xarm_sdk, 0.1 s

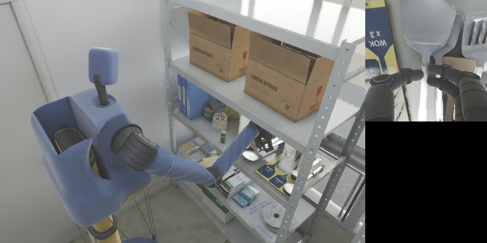R 954 -259 1045, 0 -5 -100, 14 99 -4, 6, tips 0 -16 159, 15 12 160, -15 12 160. Base. Camera -280 -1053 2371, 46 64 -62, 80 -60 -3
arm.set_servo_cartesian([953.7, -259.4, 1045.4, -177.4, 0.4, 172.1])
arm.set_gripper_position(35)
arm.move_thumb(0.0, -16.3, 158.8)
arm.move_index(15.2, 12.4, 160.1)
arm.move_middle(-15.2, 12.4, 160.1)
base.move(0.0, 0.0, 0.0)

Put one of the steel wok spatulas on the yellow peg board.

arm.set_servo_cartesian([953.9, -260.0, 1046.1, -177.4, 0.3, 172.1])
arm.set_gripper_position(0)
arm.move_thumb(0.0, -9.9, 155.3)
arm.move_index(15.2, 5.9, 157.2)
arm.move_middle(-15.2, 7.5, 158.1)
base.move(0.2, 0.0, 0.0)
